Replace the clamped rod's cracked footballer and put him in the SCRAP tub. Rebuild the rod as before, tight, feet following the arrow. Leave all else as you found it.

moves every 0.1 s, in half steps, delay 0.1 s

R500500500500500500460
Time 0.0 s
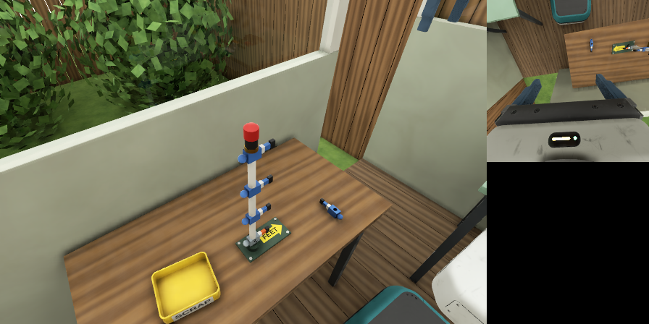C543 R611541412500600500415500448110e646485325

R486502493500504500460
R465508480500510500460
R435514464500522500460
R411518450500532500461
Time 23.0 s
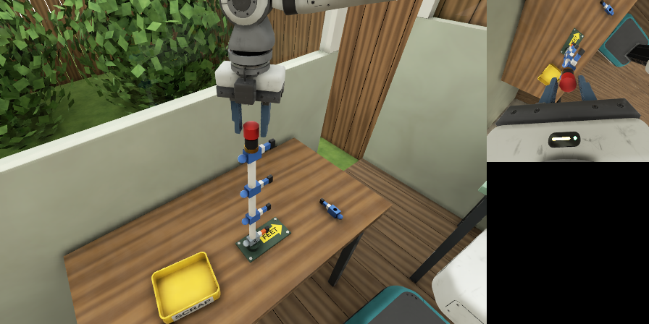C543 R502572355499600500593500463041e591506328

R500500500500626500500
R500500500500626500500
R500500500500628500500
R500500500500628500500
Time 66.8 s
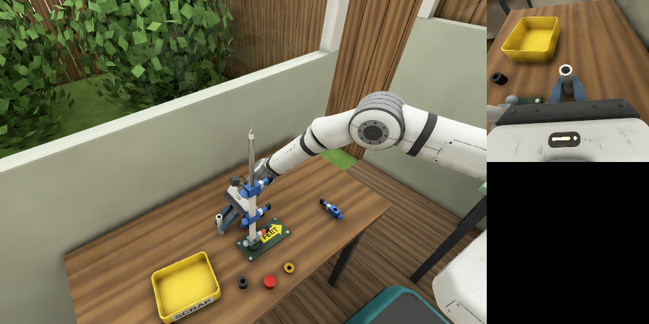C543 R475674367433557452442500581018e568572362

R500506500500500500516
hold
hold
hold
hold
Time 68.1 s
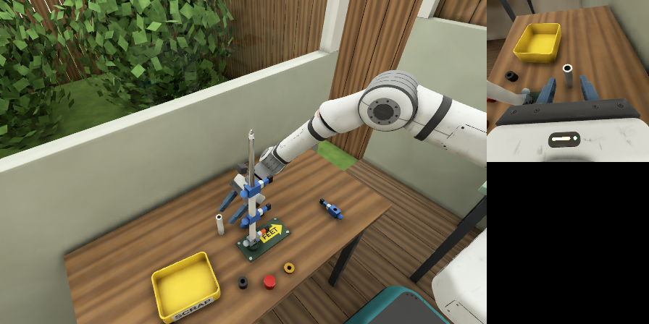C543 R482663372433557452442500581048e572560364

R585392523
R588390521
R589390519
R586388513
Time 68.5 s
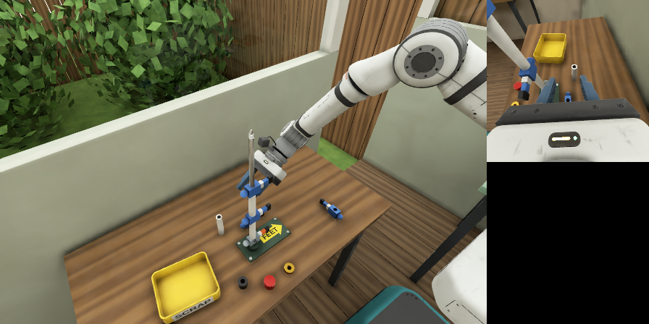C543 R501640377433557453442499581048e587532366

R572386487
R554386460
R531404435
R506428427
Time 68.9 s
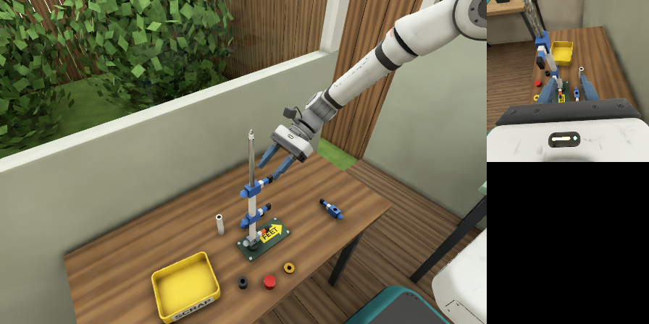C543 R513620375433557453442499582048e598517360

R478466430
R456496441
R446518452
R445522458500500500483
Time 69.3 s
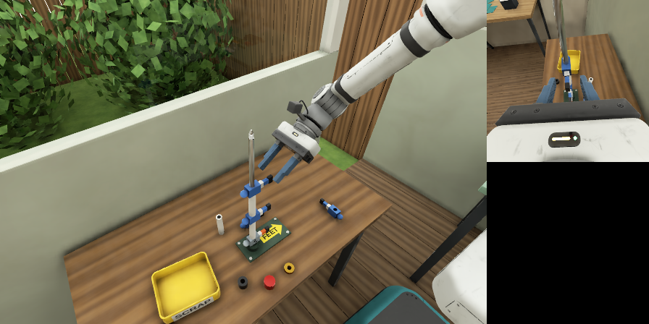C543 R510611362433557452442500581048e599509350

R456518468
R467512476500500500460
R483508489500500500461
hold
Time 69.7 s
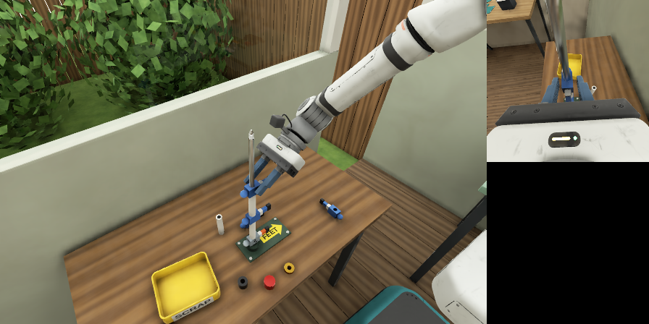C543 R501615355433557452442500581030e593512348

hold
hold
hold
R502472501
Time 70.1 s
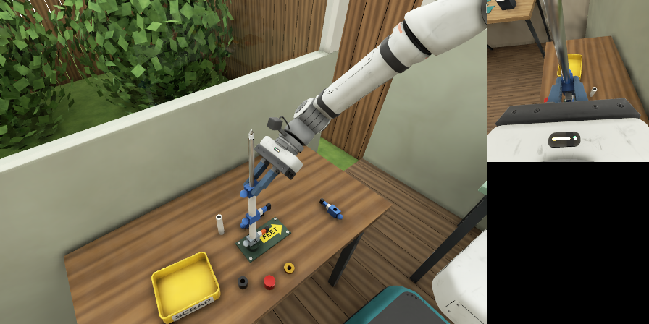C543 R500615354433557452442500581020e592513348

R502440501
R500402500
R500382500
R500370500
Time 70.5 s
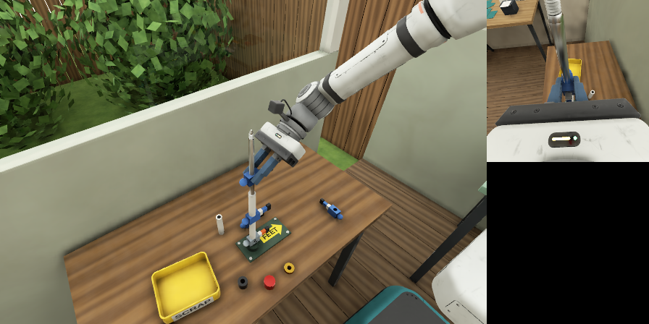C543 R500602354433557452442500581020e597508345

R501364503
R499364502
R499364502
R504368502
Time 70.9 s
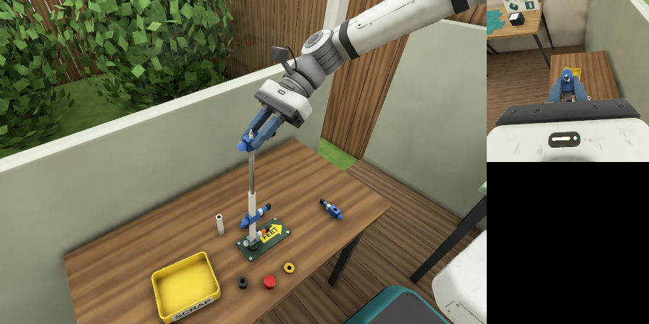C543 R500575354434557452441500581020e608499338

R511374501
R538398500
R570426500
R599470499
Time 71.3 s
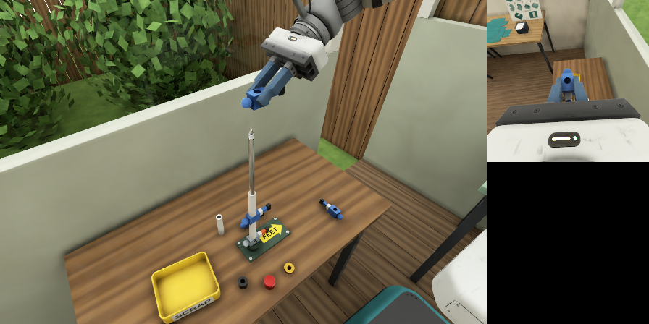C543 R505552355433557452442500581020e617493333

R608514499
R589566498
R559606499
R534634499
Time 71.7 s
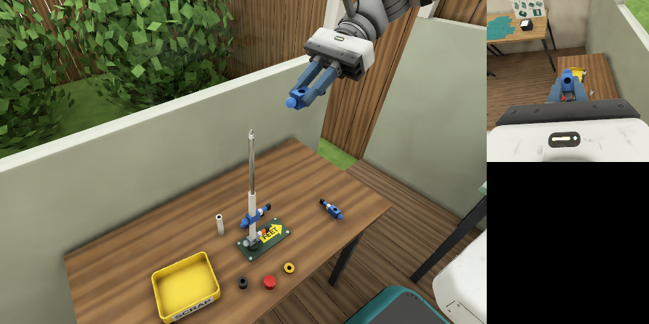C543 R524557354433557452442499581020e630487327

R525642499
R522644500
R522644500
R521644499
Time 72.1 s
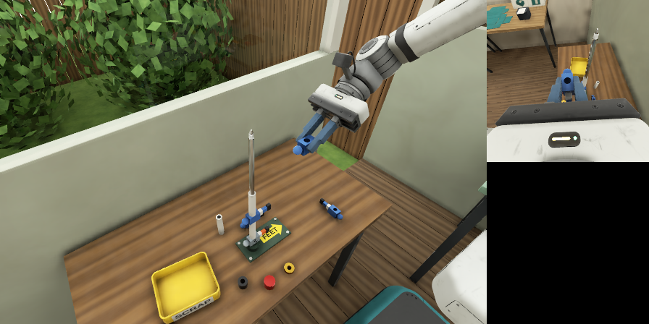C543 R529585354433557452442500581020e624491334

R521644498
R521642499
R521642499
R521642502
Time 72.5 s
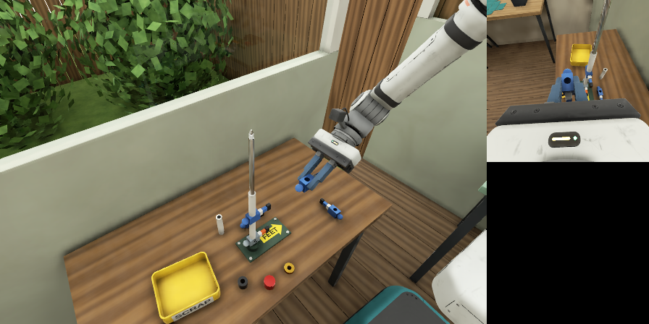C543 R534614354433557452442500581020e611500347

R522642500
R521642499
R519642498
R516640499
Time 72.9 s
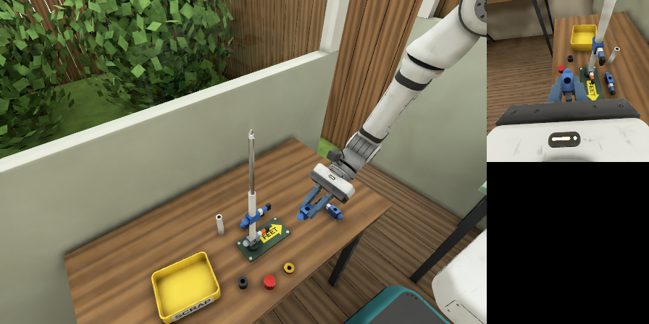C543 R538643354433557452441500581020e598518361

R513632502
R509616500
R504598500
R503572499
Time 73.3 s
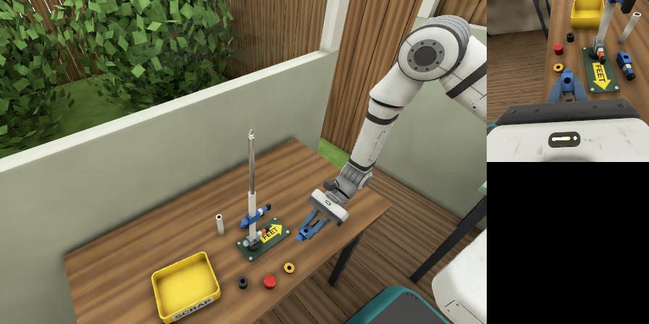C543 R540671354433557452441500581020e587545374

R500550500
R500534500
R500526500
R500516500
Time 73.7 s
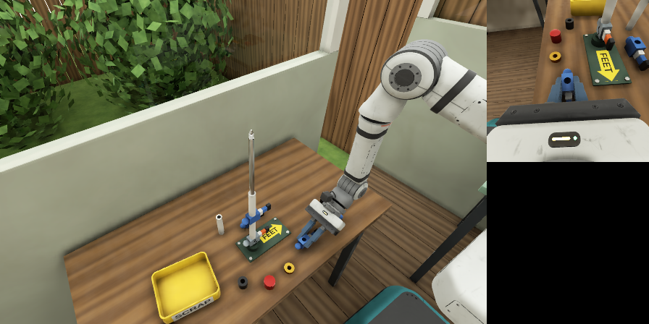C543 R540679354433557452442500581020e585552376

hold
hold
R500504500
R500506500
hold
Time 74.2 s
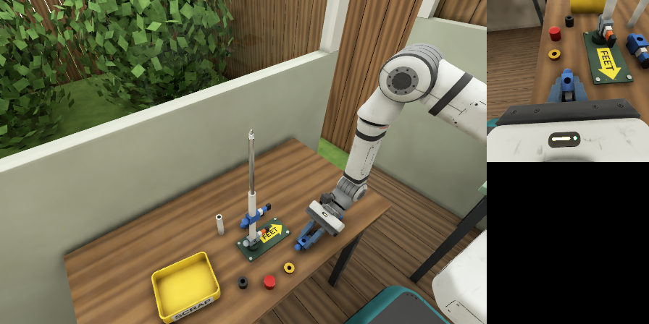C543 R540680354433557452442499581020e584554377

hold
R500506500500500500516
hold
hold
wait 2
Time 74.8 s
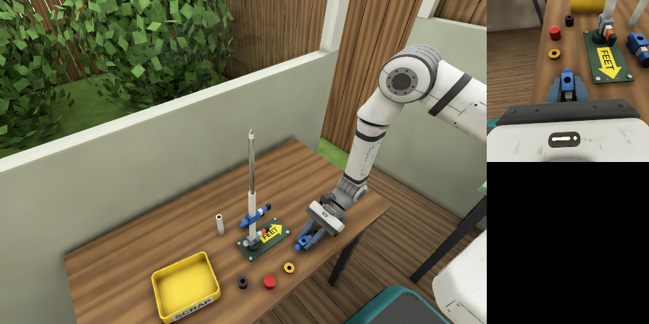C543 R540681354433557452442500581029e584555377

hold
R507488504500500500510
R520466513
R524436524
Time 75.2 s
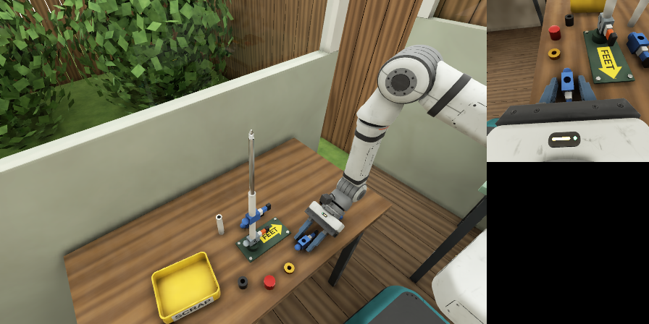C543 R540681354433557452442500581045e584554377

R518412530
R489398526
R454390519
R423384514
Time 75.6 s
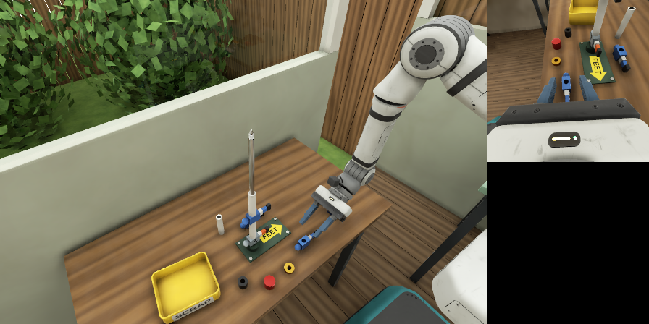C543 R542662360433557452442499581046e593535373

R412380513
R412380513
R413384512
R413406503
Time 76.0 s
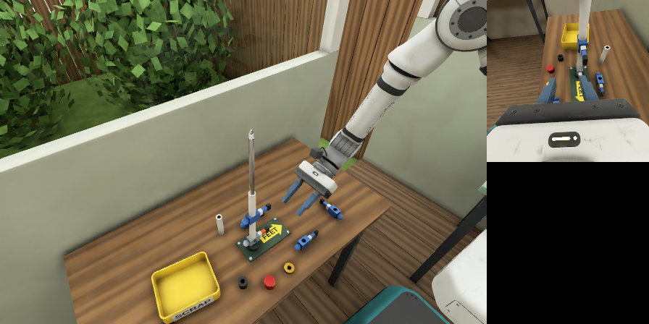C543 R527641362433557452442500581046e594523364

R414438487
R420476472
R427504462
R443516462500500500483
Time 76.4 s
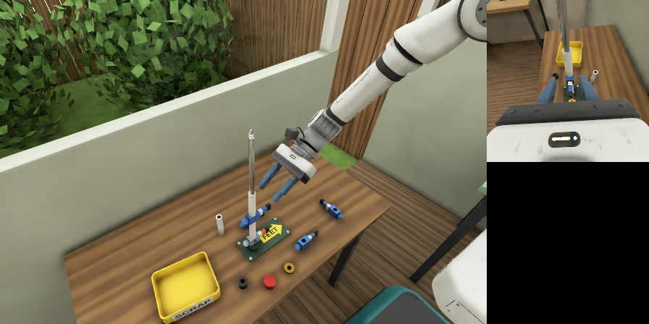C543 R508628360433557452441500581046e590519354

R459516470
R475510483500502500460
R488506492500502500460
hold
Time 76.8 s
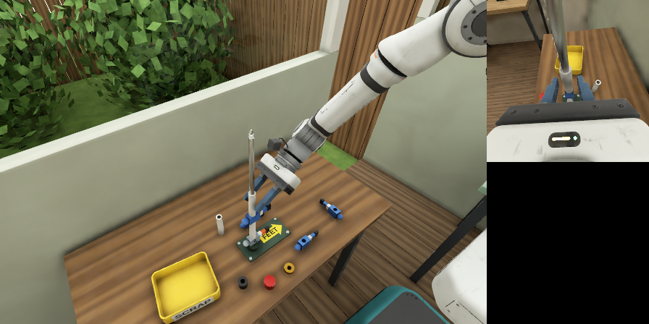C543 R501630354434557452442500581032e586522352

hold
hold
hold
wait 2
R502472501
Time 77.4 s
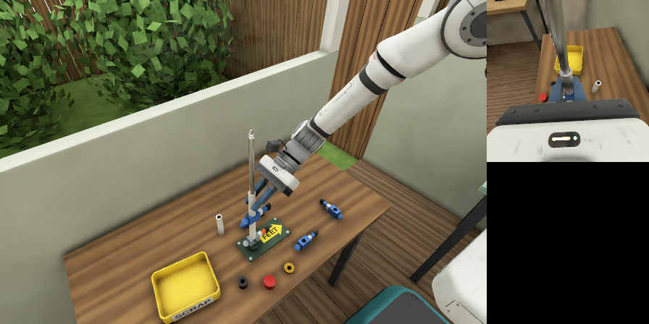C543 R500631354433558453442500581018e586522352

R502440501
R502402501
R500380500
R499364502
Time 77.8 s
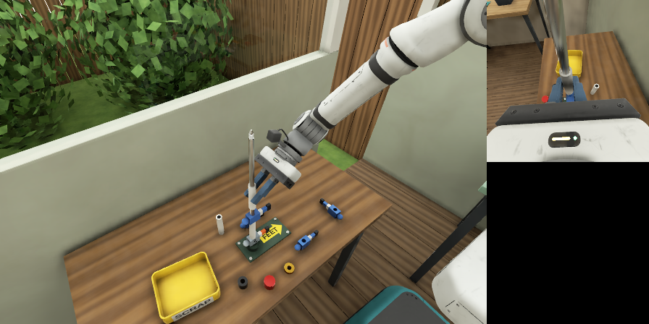C543 R500617354433558453442500582018e593512347

R502360501
R502360501
R501362503
R499360502
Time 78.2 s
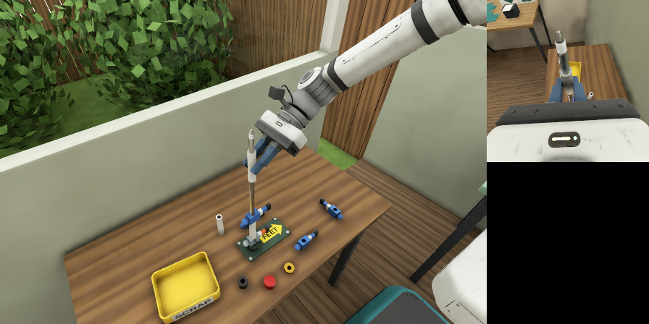C543 R500590354433558453442500582018e605501340

R499362502
R501362503
R498366504
R492378516
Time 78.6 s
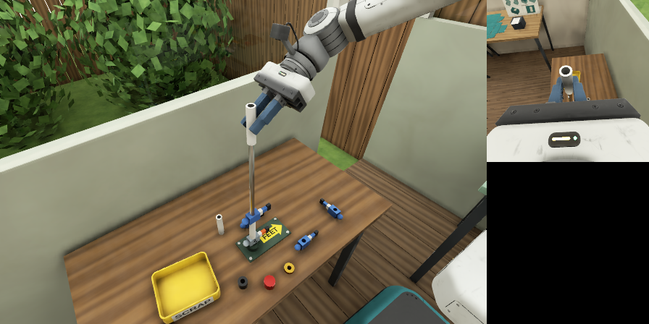C543 R500565354433558452442500581018e612496335

R479396532
R458432564
R441472589
R441526589
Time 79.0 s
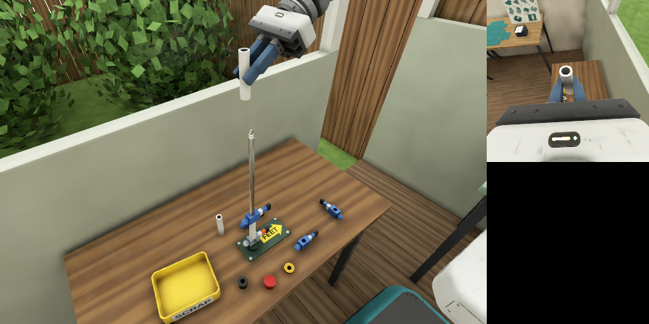C543 R495543363434558453442500581017e608499340

R454570573
R471608543
R483632525
R490646515
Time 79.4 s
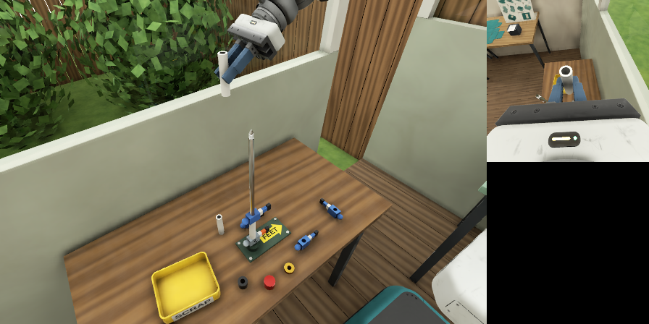C543 R487555375434557452442500581017e600507348

R491648513
R491646513
R491648513
R493646514
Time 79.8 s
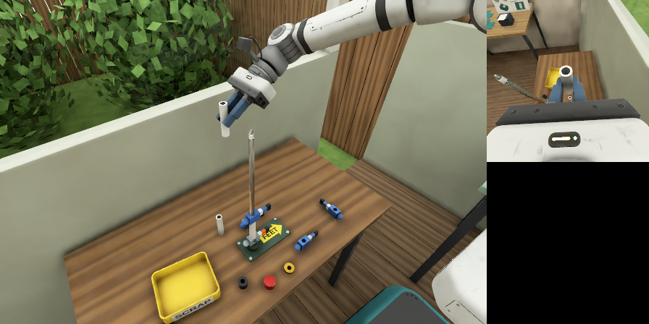C543 R485588379433557452442500581017e591519356

R493646514500500500500
R491646513
R491646513
R491646513
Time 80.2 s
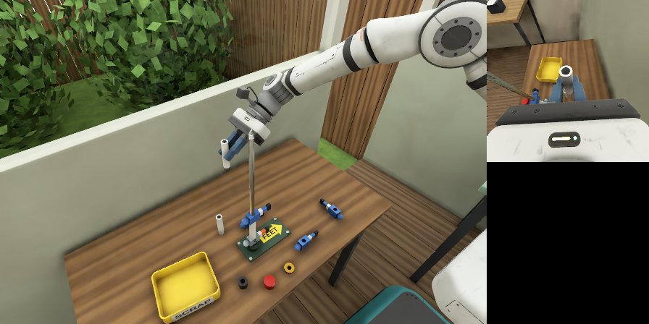C543 R483614381434557452442500581017e585531361

R491644513
R491644513
R493640510
R496628507
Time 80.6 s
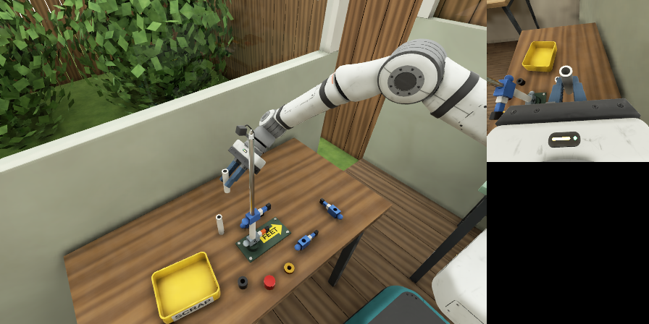C543 R481648384434557452442500581017e576557368

R497614505
R498588504
R500566500
R500542500
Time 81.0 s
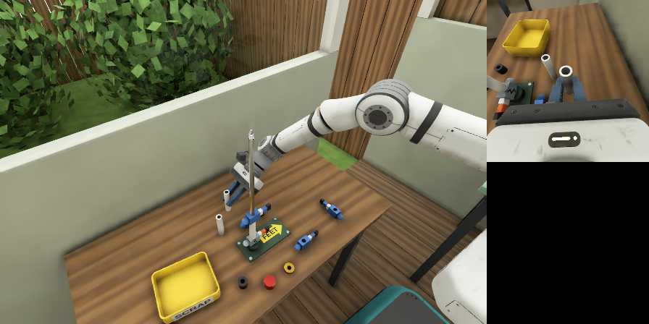C543 R480668385434557452442500581017e574571370

R501532498
R500516500
hold
hold
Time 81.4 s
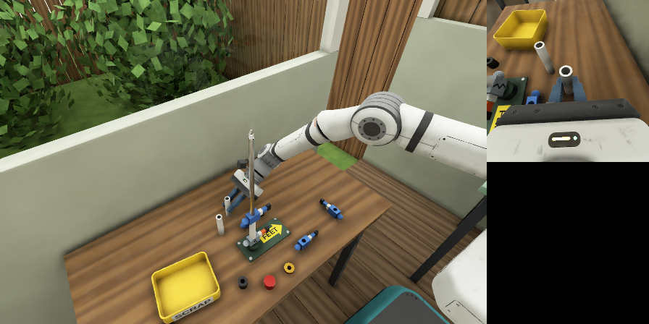C543 R480674385433557452442499581017e573577371

R500506500501500498516
hold
hold
R500502500
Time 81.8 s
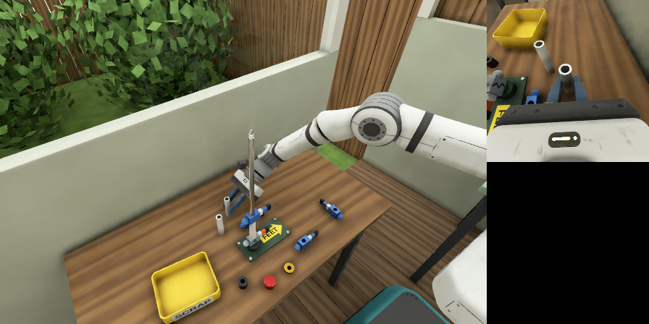C543 R480675385433557452442500581026e573577371

hold
hold
R507486504500500500514
R520464513
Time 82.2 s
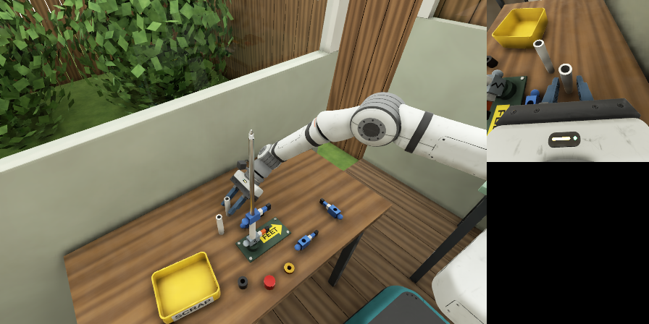C543 R481675385433558453442500581038e573577371

R537438519
R553422519
R570410500
R586406472
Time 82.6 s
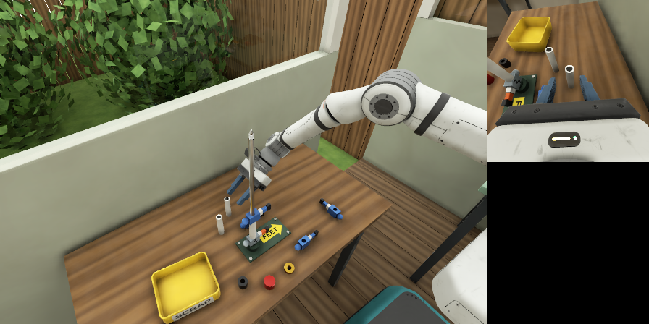C543 R491660388433558453442499581047e579559373

R595408447
R598410431
R586424420498498499500
R566442410
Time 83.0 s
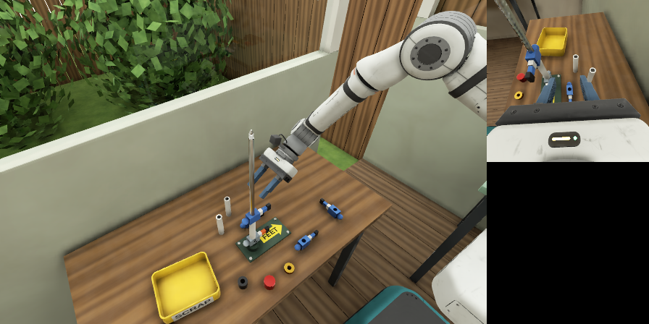C543 R507644378433558453442499582047e586538369

R529470414
R490496427
R460516441
R445526449
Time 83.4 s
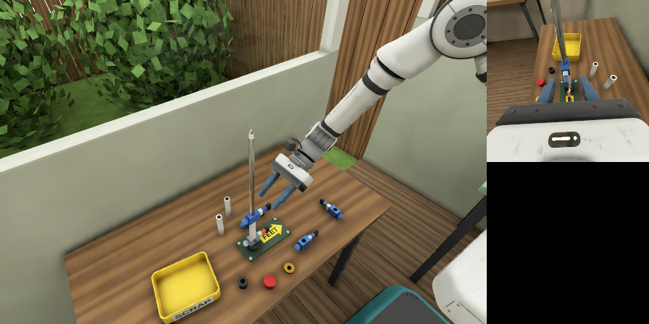C543 R509640361433558452442500581047e587526359

R447524459500500500483
R457518469
R473510482500500500460
R488502492499500502462
